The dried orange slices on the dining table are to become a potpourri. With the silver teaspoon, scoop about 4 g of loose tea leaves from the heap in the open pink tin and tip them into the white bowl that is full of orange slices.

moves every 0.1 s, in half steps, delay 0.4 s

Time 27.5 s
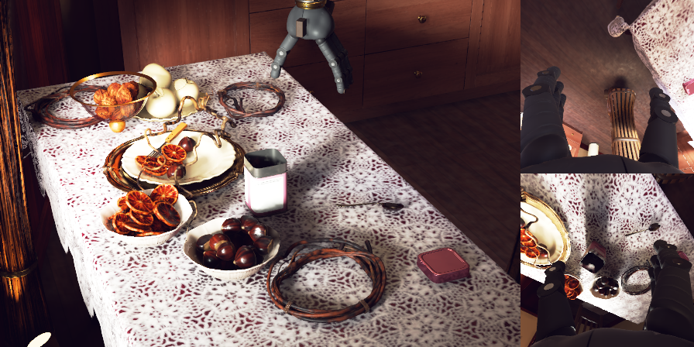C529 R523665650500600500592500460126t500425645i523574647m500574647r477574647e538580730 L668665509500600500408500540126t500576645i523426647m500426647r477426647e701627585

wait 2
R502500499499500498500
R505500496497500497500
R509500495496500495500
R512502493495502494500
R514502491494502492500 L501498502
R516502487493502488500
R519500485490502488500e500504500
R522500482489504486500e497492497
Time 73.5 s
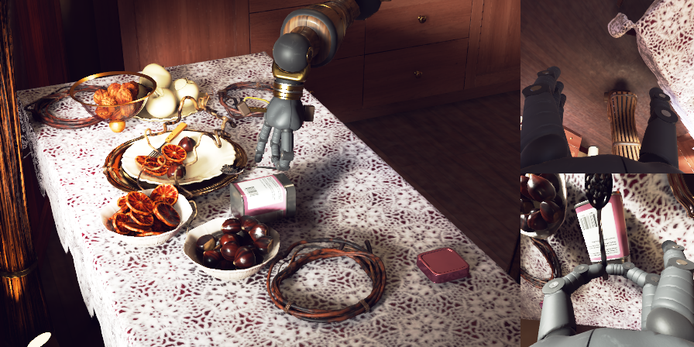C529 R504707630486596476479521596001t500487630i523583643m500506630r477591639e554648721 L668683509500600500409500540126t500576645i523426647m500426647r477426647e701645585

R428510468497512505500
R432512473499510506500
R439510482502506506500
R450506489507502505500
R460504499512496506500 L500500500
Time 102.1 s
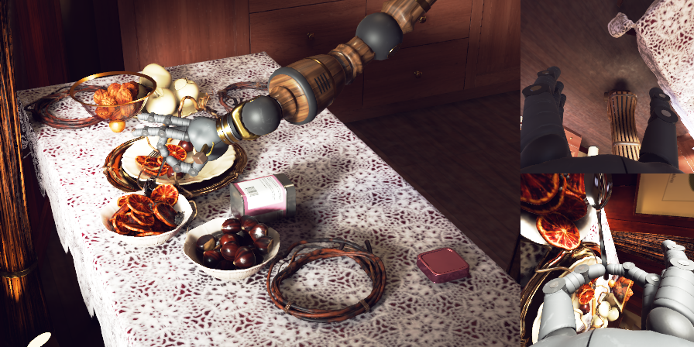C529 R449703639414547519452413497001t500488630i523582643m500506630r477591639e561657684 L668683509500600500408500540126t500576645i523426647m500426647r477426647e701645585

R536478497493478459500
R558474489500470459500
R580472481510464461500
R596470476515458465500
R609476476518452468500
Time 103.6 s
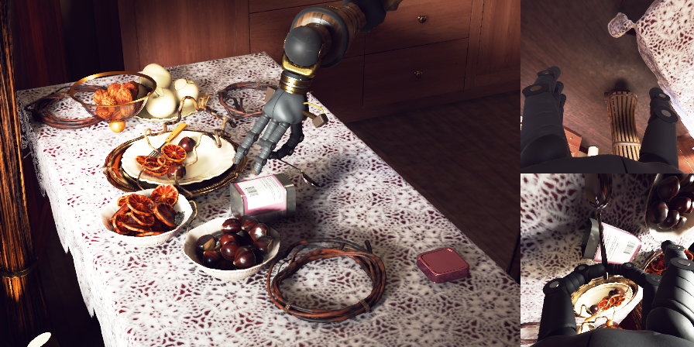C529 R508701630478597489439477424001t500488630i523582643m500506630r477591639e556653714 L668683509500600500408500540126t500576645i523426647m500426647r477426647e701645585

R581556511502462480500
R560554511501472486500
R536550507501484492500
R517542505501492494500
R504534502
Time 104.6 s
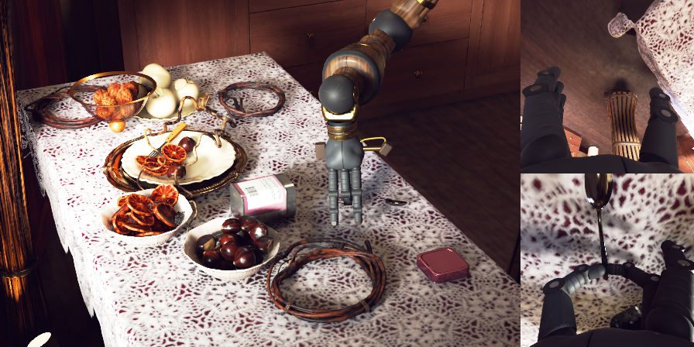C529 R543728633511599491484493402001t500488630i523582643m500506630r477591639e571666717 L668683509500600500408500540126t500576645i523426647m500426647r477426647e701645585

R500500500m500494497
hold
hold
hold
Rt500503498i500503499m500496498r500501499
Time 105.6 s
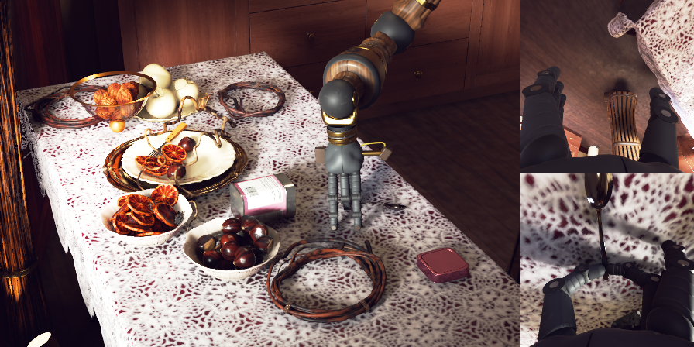C529 R543730634511599491484493402001t500488629i523586641m500506630r477592637e573667716 L668683509500600500408500540126t500576645i523426647m500426647r477426647e701645585

Rr500502498
Ri500501499
hold
hold
hold
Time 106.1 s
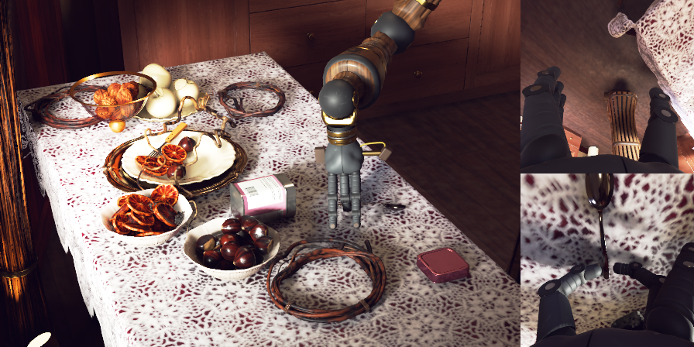C529 R543730634511599491484493402015t500483629i523602630m500516631r477602630e573667716 L668683509500600500408500540126t500576645i523426647m500426647r477426647e701645585

hold
hold
hold
hold
hold
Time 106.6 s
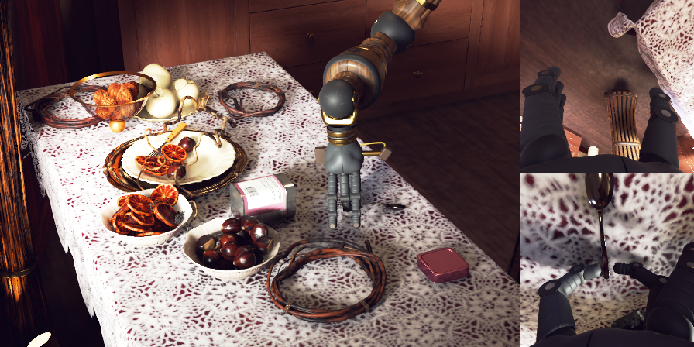C529 R543730634511599491484493402016t500482629i523602629m500516631r477603629e573667716 L668683509500600500408500540126t500576645i523426647m500426647r477426647e701645585

hold
hold
hold
hold
hold
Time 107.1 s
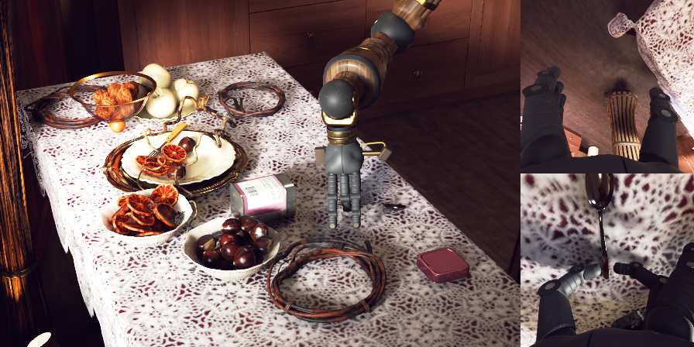C529 R543730634511599491484493402016t500482629i523602629m500516631r477603629e573667716 L668683509500600500408500540126t500576645i523426647m500426647r477426647e701645585

hold
hold
hold
hold
hold
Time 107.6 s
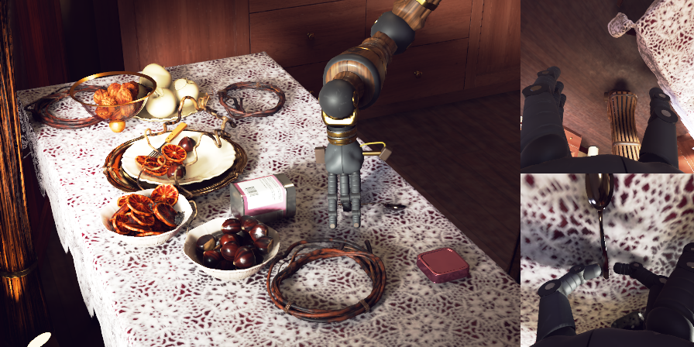C529 R543730634511599491484493402016t500482629i523602629m500516631r477603629e573667716 L668683509500600500408500540126t500576645i523426647m500426647r477426647e701645585

hold
hold
hold
hold
hold
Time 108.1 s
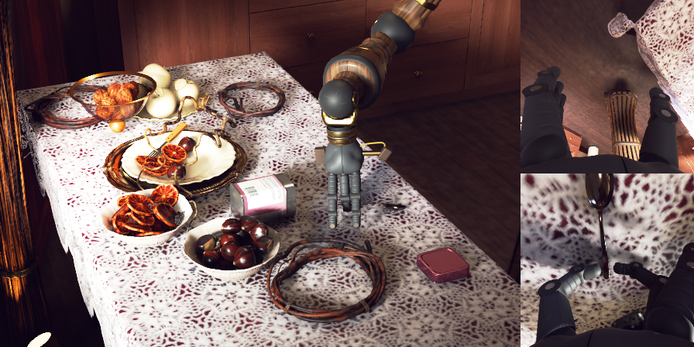C529 R543730634511599491484493402016t500482629i523602629m500516631r477603629e573667716 L668683509500600500408500540126t500576645i523426647m500426647r477426647e701645585

hold
hold
hold
R501492502t500492500m500508499
R500484500t500485501m500515499
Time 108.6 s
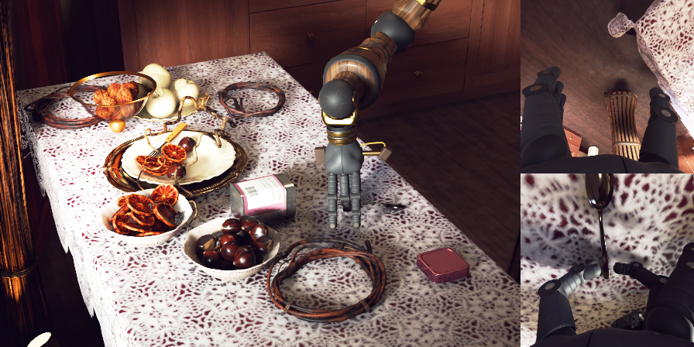C529 R543730634511599491484493402016t500482629i523602629m500516631r477603629e573667716 L668683509500600500408500540126t500576645i523426647m500426647r477426647e701645585

R497476500500500503500
R493468501499498506500t500490501m500509500
R483466504499494514500
R468468505499490524500
R451474506496484537500t500499500
R438476503496480547500t500500499 L500498500
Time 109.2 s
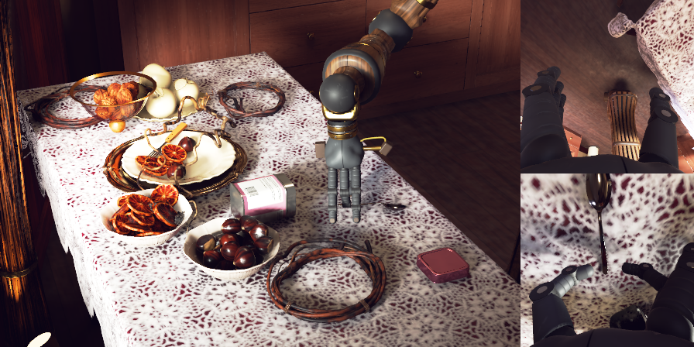C529 R543726633510599491484492402041t500470630i523602629m500529630r477603629e571666717 L668683509500600500408500540126t500576645i523426647m500426647r477426647e701645585

R436474500497476551500 L502500499
R438466496497474554500 L502500499
R442456495498472555500
R449450495500472554500
R459450494501474548500
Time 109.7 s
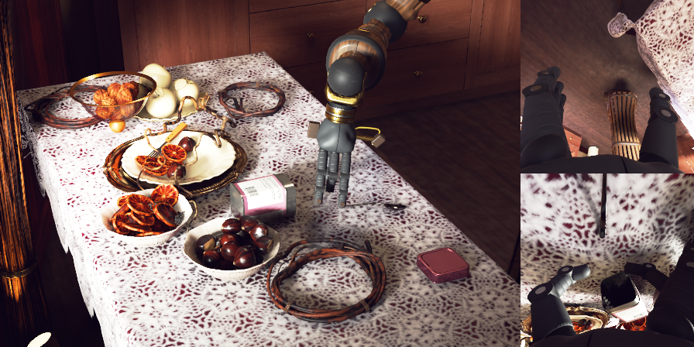C529 R530718635480597488501488401047t500467629i523602629m500531630r477603629e569663722 L668683509500600500408500540126t500576645i523426647m500426647r477426647e701645585

R468452495501476543500
R478462495501482533500
R488476494501490520500
R495488497500496510500
hold
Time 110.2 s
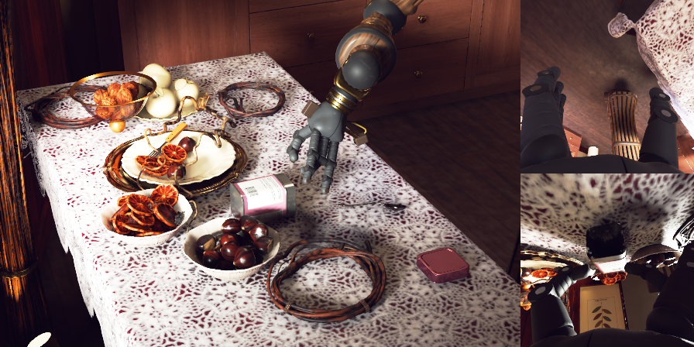C529 R515706633442578478531496405046t500467629i523602629m500531630r477603629e569661728 L668683509500600500408500540126t500576645i523426647m500426647r477426647e701645585

hold
hold
hold
Rt500499502i500499501m500502502r500499501
Rt500490510i500492506m500511510r500492506
Rt500478516i500483512m500526516r500482513
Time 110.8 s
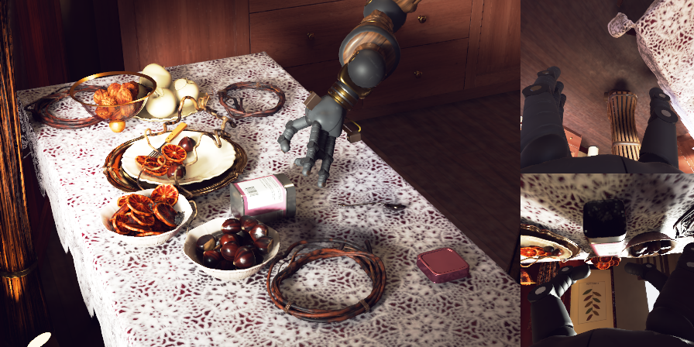C529 R512701632434570474538501407046t500467629i523602629m500531630r477603629e570660731 L668683509500600500408500540126t500576645i523426647m500426647r477426647e701645585

Rt500465515i500479514m500531514r500476515
Rt500468507i500479511m500526507r500479512
hold
Rt500490498m500509499
hold
Rr500499500
R497504500t500508500i500491501m500492500r500491500
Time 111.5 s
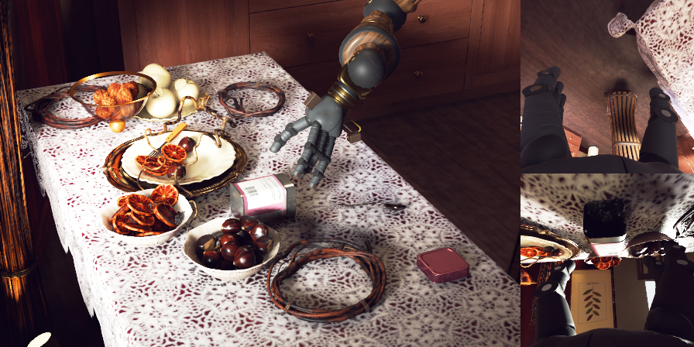C529 R512701632434570474538501407113t500434647i523582644m500565648r477580644e570660731 L668683509500600500408500540126t500576645i523426647m500426647r477426647e701645585

R494512499t500512500i500487501m500488500r500488500 L500498500
R490524498t500511500i500488500m500489500r500489500
R484540493t500508499i500490499m500490499r500490499 L497500500
R476552489500498500500t500507499i500491499m500490499r500490499
R473560489t500506500i500496500m500496500r500497500
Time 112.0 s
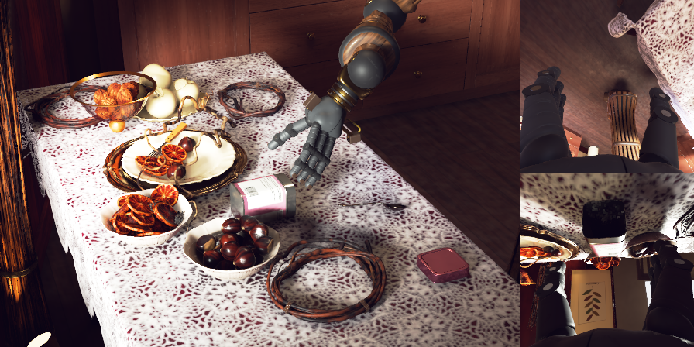C529 R512702631434570474538501407126t500427645i523572647m500571647r477571647e570660731 L668683509500600500408500540126t500576645i523426647m500426647r477426647e702645585

R476556489t500507500i500496500m500497500r500496500
R480546491t500498500m500498500 L501498502
R482530491498500501500t500499500i500498500
R489518493t500503500r500499500 L503498500
R495508497t500504500i500498500m500498500r500498500
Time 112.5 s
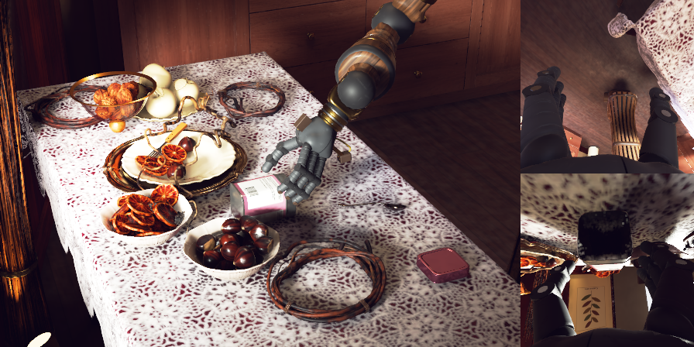C529 R507713630434570473538501408095t500441645i523555647m500554647r477555647e575666725 L668683509500600500408500540126t500576645i523426647m500426647r477426647e701645585

Ri500499500m500499500r500499500 L501500502
Rt500503500i500499500m500499500r500499500
R500500500t500501499i500501500m500501500r500501500
hold
Rt500504500i500495500m500495500r500495500
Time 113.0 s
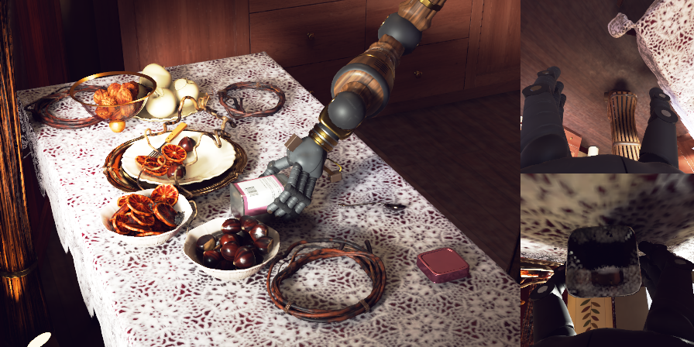C529 R503721627434570473538501408091t500444645i523552647m500552646r477552647e577669720 L668683509500600500408500540126t500576645i523426647m500426647r477426647e701645585

Rt500505500i500495500r500495500
Ri500495500m500495500r500495500
Rt500503500i500495500m500495500r500495500
Rt500502500i500495500m500495500r500495500
Rt500503500i500495500m500495500r500495500
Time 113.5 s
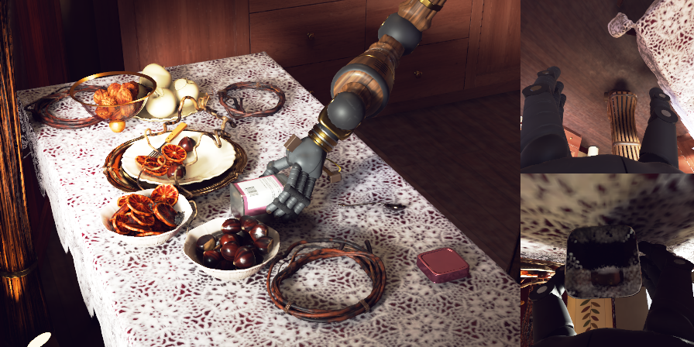C529 R502722627434570473538501408085t500447645i523550647m500550646r477550647e577669720 L668683509500600500408500540126t500576645i523426647m500426647r477426647e701645585

Rt500504500i500495500m500495500r500495500
Rt500504500i500495500m500495500r500495500
Rt500499500i500495500m500495500r500495500
Ri500495500m500499500r500495500
Rt500505500i500498500m500498500r500498500
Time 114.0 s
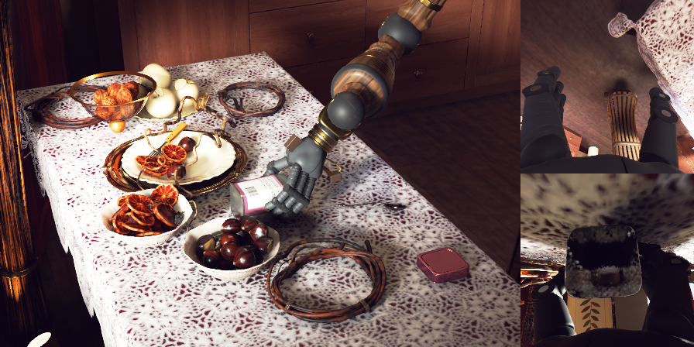C529 R502722627434570473538501408074t500451645i523543647m500543646r477543647e577669720 L668683509500600500408500540126t500576645i523426647m500426647r477426647e701645585

R500498503t500518498i500494499m500493499r500494499 L500498500
R502500499t500529496i500489498m500487498r500489498 L502500499
Rt500530495i500486498m500485498r500486498
R500498497t500530495i500484498m500483498r500484498
R500498500
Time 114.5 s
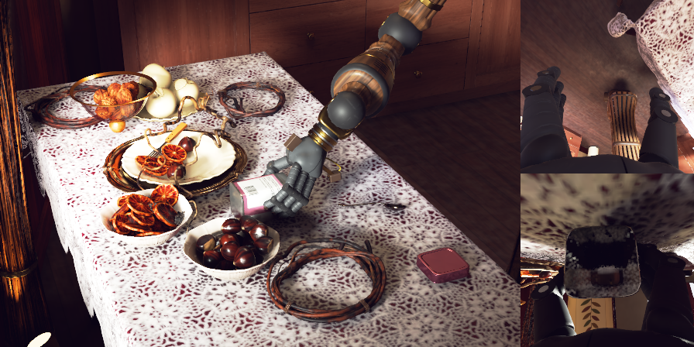C529 R502721628434570473538501408071t500451645i523539647m500540647r477539647e577669720 L668683509500600500409500540126t500576645i523426647m500426647r477426647e701645585

hold
hold
R500498503 L498498501
hold
L500498500
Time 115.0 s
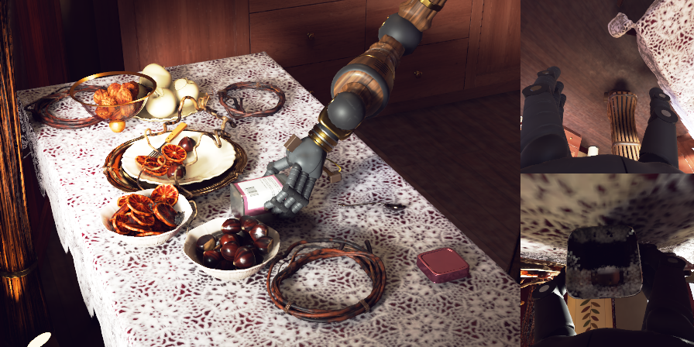C529 R502722627434570473538501408067t500454645i523538647m500539646r477539647e577669720 L668683509500600500408500540126t500576645i523426647m500426647r477426647e701645585

R500494500
R500486500
R500474500
R501462502499502498500
R501456502498504494500
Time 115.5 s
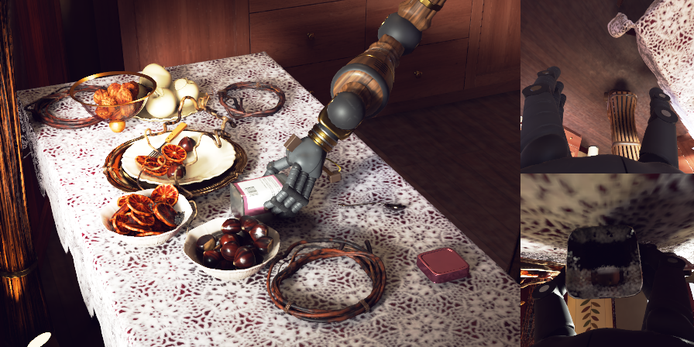C529 R502721627434570473538501408067t500454645i523538647m500539646r477539647e577669720 L668683509500600500408500540126t500576645i523426647m500426647r477426647e701645585

R501462502496508488500
R498472501492514483500
R497482503491518479500
R497488505490520475500
R499490506489522473500
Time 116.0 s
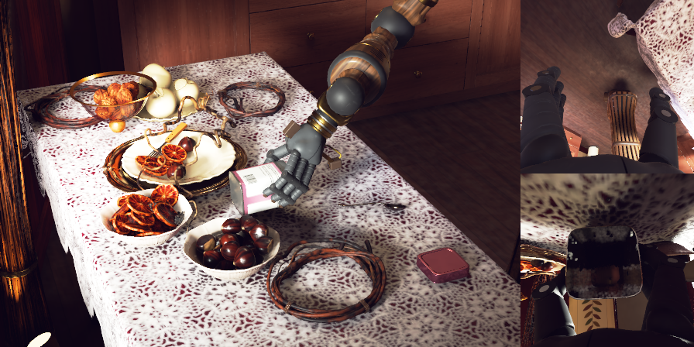C529 R502714628435572474536498407067t500454645i523538647m500539646r477539647e573666722 L668683509500600500408500540126t500576645i523426647m500426647r477426647e701645585

R499490506489522473500
R497490505489520473500
R498490507489520473500
R498490507489522473500
R497490505489522473500
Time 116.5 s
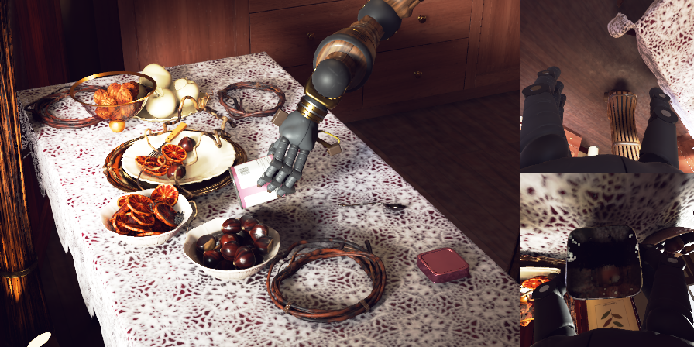C529 R502710629448582477516483403067t500454645i523538647m500539646r477539647e566660722 L668683509500600500408500540126t500576645i523426647m500426647r477426647e701645585

R495492507489520473500 L500500500
R496492508489520473500
R498490507489522473500
R499490506489522473500 L501498502
R497492505489520473500
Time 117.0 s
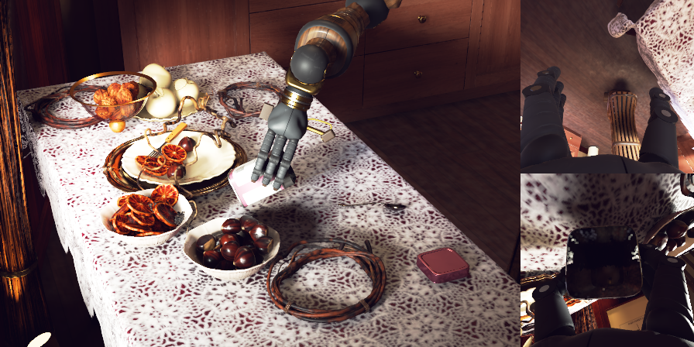C529 R502708630466591476491471405067t500454645i523538647m500539646r477539647e558653721 L668683509500600500408500540126t500576645i523426647m500426647r477426647e701645585

R497492505489520473500 L503500500
R499492506489520473500
R498492507489522473500 L501498502
R498492507489522473500
R498492507489520473500
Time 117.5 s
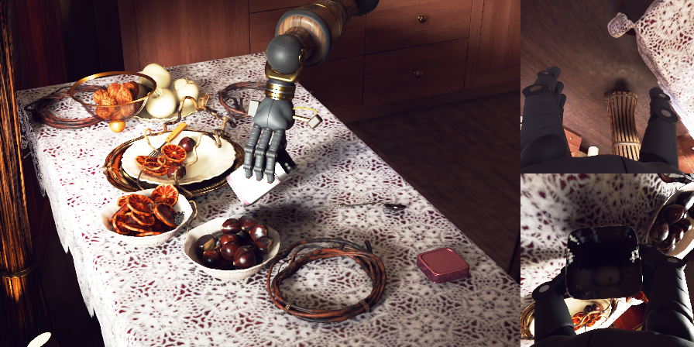C529 R501707631485594471464467413067t500454645i523538647m500539646r477539647e553646723 L668683509500600500408500540126t500576645i523426647m500426647r477426647e701645585

R498494507489520473500
R496494508489520473500
R496492508489522473500
R498492507489522473500
R501492507489520473500
